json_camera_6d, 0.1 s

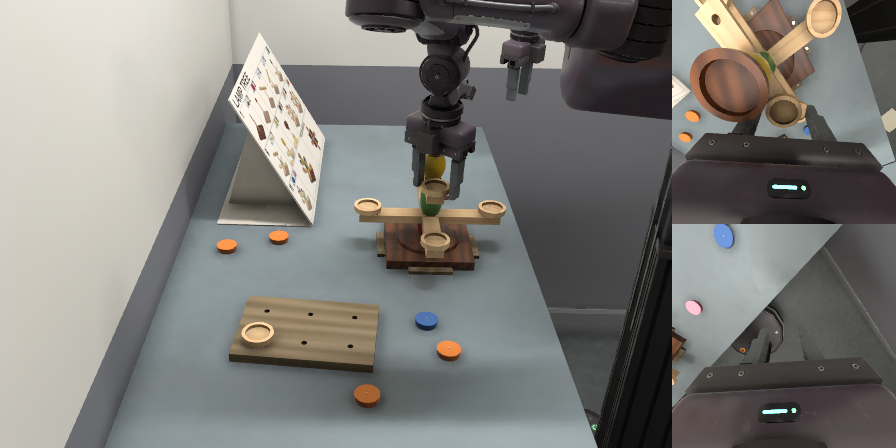R 403 -294 1653, -1 86 51, 66 -38 65, 43. L 173 -67 1282, 0 85 52, 75 34 -56, 63. Base. Camera 764, 1 -86 -51
{"right": {"position": [0.403, -0.294, 1.653], "rotation": [-0.753, -0.340, 0.564, 0.658, -0.380, 0.650], "gripper": 0.043}, "left": {"position": [0.173, -0.067, 1.282], "rotation": [0.660, -0.395, 0.639, 0.751, 0.341, -0.565], "gripper": 0.063}, "base": [0.000, 0.000, 0.000]}

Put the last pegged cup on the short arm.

{"right": {"position": [0.403, -0.294, 1.653], "rotation": [-0.753, -0.340, 0.564, 0.658, -0.380, 0.650], "gripper": 0.043}, "left": {"position": [0.172, -0.071, 1.279], "rotation": [0.660, -0.394, 0.639, 0.751, 0.341, -0.565], "gripper": 0.063}, "base": [0.000, 0.000, 0.000]}
